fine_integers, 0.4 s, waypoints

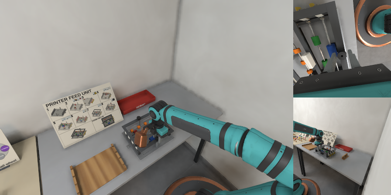R 427 -61 88, 0 0 -100, -97 24 0, 37. Camera 143 375 793, 51 -61 -61, -78 -63 -1
42727,-6057,8847,-19287,24762,-53,3656

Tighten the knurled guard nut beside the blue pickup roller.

42677,-6125,8858,-28622,12972,22,3656
